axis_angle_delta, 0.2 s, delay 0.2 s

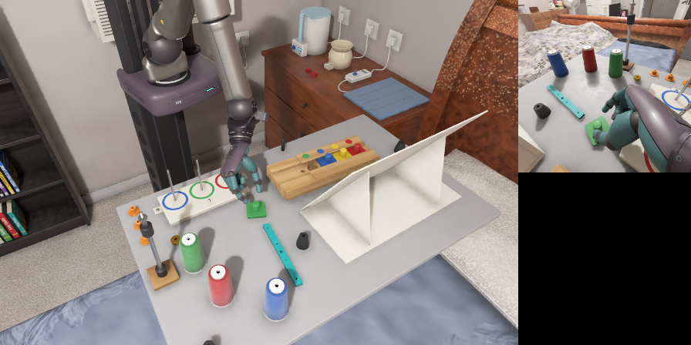R 536 -65 59, 62 5 -78, 9 -100 0, 22, tips 15 21 124, 15 73 126, 6 43 74, -10 40 66, -22 39 59. Base. Camera 1052 -483 754, -55 48 -68, 66 75 -1

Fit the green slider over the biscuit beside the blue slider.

position: 1.0 0.1 -2.7; gripper: 1.3; thumb: 0.0 0.5 0.1; index: 0.0 -0.8 -0.1; middle: 0.0 0.0 0.0; ring: 0.0 0.0 0.1; little: 0.1 0.0 0.1
